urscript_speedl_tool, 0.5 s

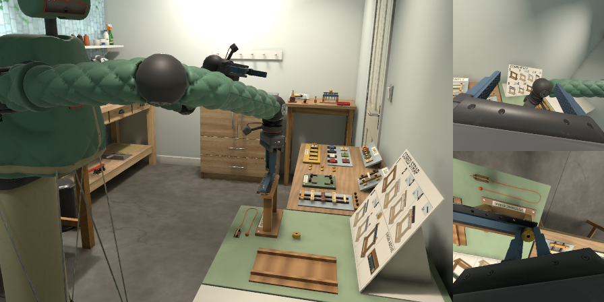R 154 427 1290, 0 100 -1, -23 1 97, 23. L 102 120 1476, 73 7 -68, -66 -16 -73, 110. Base. Camera 597, 0 27 96, 100 -1 0

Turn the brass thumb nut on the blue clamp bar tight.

speedl(in_tool([0.000, -0.001, 0.000, 0.00, 0.00, 1.99]), a=5) # right
rq_move(255) # right
speedl(in_tool([0.000, 0.000, 0.000, 0.00, 0.00, 0.00]), a=5) # left
rq_move(0) # left
set_base([0.000, 0.000, 0.000])
